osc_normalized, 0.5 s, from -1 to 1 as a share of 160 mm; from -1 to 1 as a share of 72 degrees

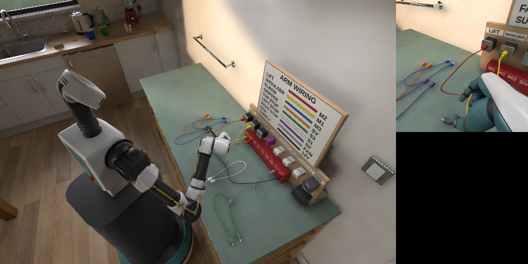R 485 -221 137, 6 58 -81, 99 -11 0, 15, tips 16 26 124, 15 68 125, 7 44 74, -10 40 66, -22 39 60. Base. Camera -160 -678 1039, 51 47 -72, 62 -78 -6

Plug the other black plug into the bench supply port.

[0.038, 0.160, -0.481, 0.000, 0.000, 0.000, 0.69, 0.000, 0.000, 0.000, 0.000, 0.000, 0.000, 0.000, 0.000, 0.000, 0.000, 0.000, 0.000, 0.000, 0.000, 0.000, 0.000, 0.000, 0.000]
